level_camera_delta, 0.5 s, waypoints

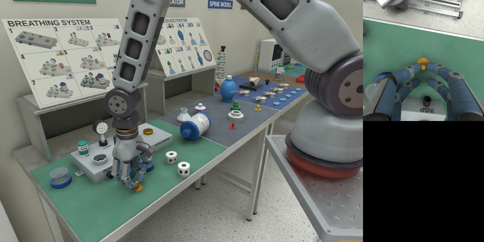R -147 442 540, 0 100 0, -53 0 -85, 10, tips 18 -13 146, 18 13 147, -18 14 146, -18 -14 146. Base. Camera 472, 0 42 91, 100 0 0

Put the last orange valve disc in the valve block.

R500502500500500500498t500501500i500499500m500494501r500508500 B500500500
